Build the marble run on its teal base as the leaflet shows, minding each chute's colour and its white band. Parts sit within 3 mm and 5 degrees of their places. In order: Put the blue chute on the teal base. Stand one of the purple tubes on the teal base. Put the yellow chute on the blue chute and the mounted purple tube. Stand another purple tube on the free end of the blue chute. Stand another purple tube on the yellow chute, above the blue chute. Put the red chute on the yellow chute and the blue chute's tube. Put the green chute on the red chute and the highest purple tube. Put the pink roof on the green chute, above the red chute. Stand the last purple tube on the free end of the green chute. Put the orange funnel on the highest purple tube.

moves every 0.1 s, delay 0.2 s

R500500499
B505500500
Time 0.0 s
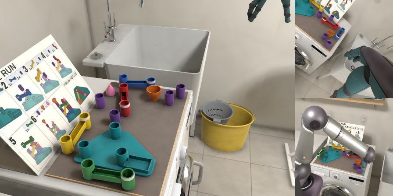C534 R602580483500600500402500519096t515488623i521606624m504606625r487607622l472604602e652470419

B517500500
B533500500
B547500500
B556500500
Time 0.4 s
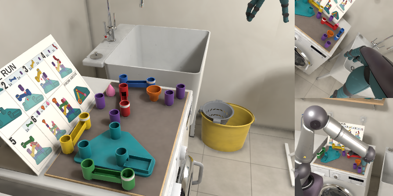C534 R600579484500600500402500519096t515488623i521606624m504606625r487607622l472604602e650470420

R498500500 B558500500
B553500500
B543500500
B529500500
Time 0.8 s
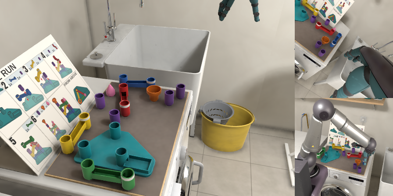C534 R575580488500600500402500519096t515488623i521606624m504606625r487607622l472604602e628470424

hold
hold
hold
hold
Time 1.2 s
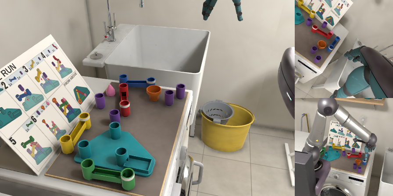C534 R565580490500600500402500519096t515488623i521606624m504606625r487607622l472604602e615470426

hold
hold
hold
hold
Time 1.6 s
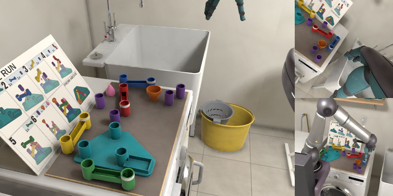C534 R566580490500600500402500519096t515488623i521606624m504606625r487607622l472604602e616470426

hold
hold
Ri501500500r500492501l500499501
Ri502500500m501500500r500462496l502480507
Rm502500500r502437471l505448498
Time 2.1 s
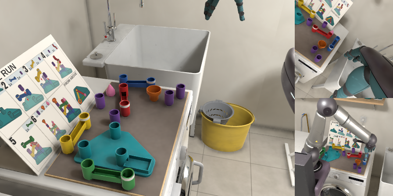C534 R566580490500600500402500519096t515488623i521606624m504606625r487605622l472604602e616470426

Ri502500500m502500500r502448450l507438471
Rr502475452l505460452
Rr501496474l502487464
Rl500501483
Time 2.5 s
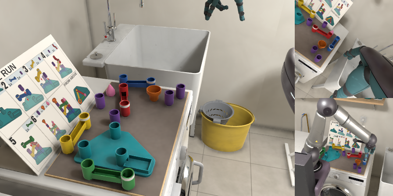C534 R566580490500600500402500519096t515488623i524605624m506606625r489541583l478542588e616470426

hold
R493504500499504499500t500511501i500485501m500488500r500500498l500501497
R482512502497511497500t500512501
R466522505494520495500t500514501i500488500m500488500
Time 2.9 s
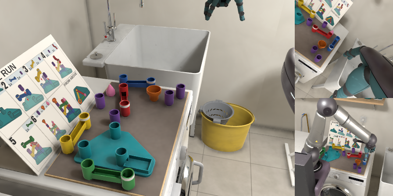C534 R566580490500600500402500519096t515488623i524605625m506606625r490540567l478539561e616470426

R452532507492529494500t500512500i500489500m500488500
R442538509490535494500t500512500i500488500m500488500
R438541509490538495500t500512500i500489500m500488500
R438541510490539496500t500509500i500495500m500495500
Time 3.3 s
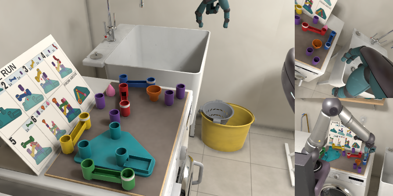C534 R552590492505599489413510548061t515508624i524583626m506586625r490540566l478539560e605473434

R438542509491539498500t500503500i500498500m500495500
R439542509492540499500t500503500i500499500m500496500
R440542508494540500500t500505499i499496499m500496499l501500499
R440541508496541500500t500501500i500499500m500499500l501500500
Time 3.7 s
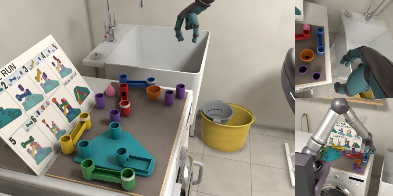C534 R533602495502597476439520576048t515515624i524577626m506579625r490540566l478539560e586479439

R440541508499541500500
R441540507503539498500
R443538506510535495500i500501500
R445535504515530491500
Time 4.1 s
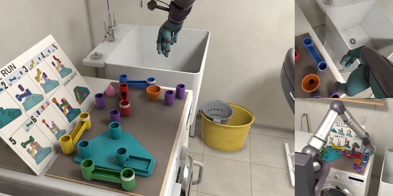C534 R512617498489596473481525595045t515517624i524576625m506577625r490540566l479539559e553494433

R447533503518525487500
R453531501516520487500
R469531500512513491500
R485526500507507495500
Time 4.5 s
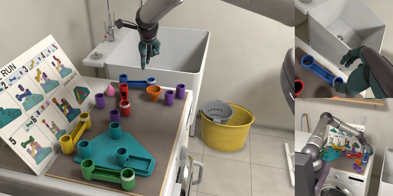C534 R493630501494599492518509598045t515517624i524577625m506577625r490540566l479539560e524526409

R497517500
hold
hold
hold
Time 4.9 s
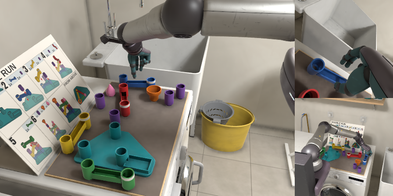C534 R487639501501600500527500596045t515517624i524577625m506577625r490540566l479539560e520548402

hold
hold
R502499501
R503498501
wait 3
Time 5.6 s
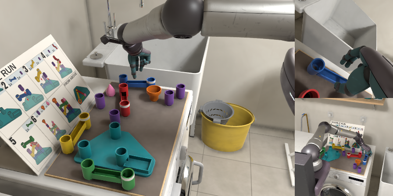C534 R487638501500600500527500596045t515517624i524577625m506577625r490540566l479539560e520548402

R499504498
R498510497
R498518497499500501500
R500523499
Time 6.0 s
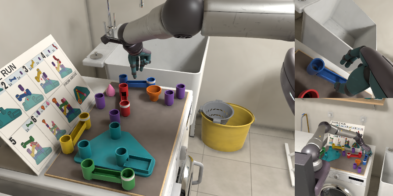C534 R487640501500600500527500596045t515517624i524577625m506577625r490540566l479539560e520549402

R501525500
R501524500
R501518500
R501512500
